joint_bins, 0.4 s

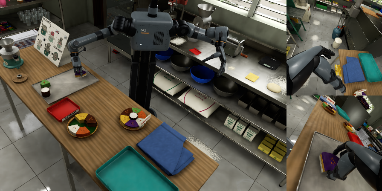R joints -58 11 53 112 89 -74 -76, 30 -545 37, 0 1 -100, 98 21 1, 34, tips 17 11 123, 26 79 125, 6 43 72, -13 41 64. L joints 3 75 24 133 78 -83 111, 513 305 431, 32 -70 -64, -61 -67 42, 96, tips 17 13 122, 29 -106 124, 6 -107 125, -18 -107 121. Torso joints 801. Base. Camera 1587 -309 1188, -73 15 -67, 12 99 9

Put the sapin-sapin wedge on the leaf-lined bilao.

120 129 138 144 135 122 142 50 128 131 128 128 125 128 128 128 126 128 128 125 128 128 128 128 128 128 128 255 128 128 128 128 128 128 128 128 128 128 128 128 128 128 128 128
